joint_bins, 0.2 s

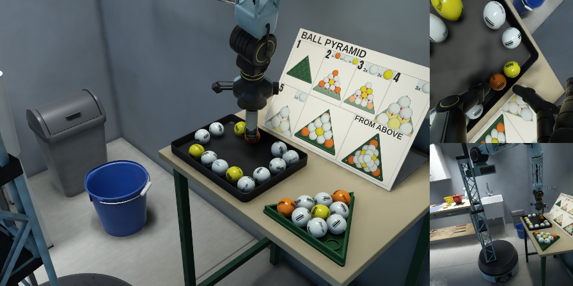R joints 49 82 13 100 -31 -7 -46, 562 -278 69, 25 15 -96, 83 48 29, 46, tips 0 -36 176, 30 124 157, 0 34 178, -30 124 157. Torso joints 917. Camera -353 -852 736, 66 51 -56, 59 -80 -3

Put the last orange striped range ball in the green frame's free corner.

128 134 128 123 127 128 128 78 128 128 128 128 128 128 128 128 128 128 128 128 128
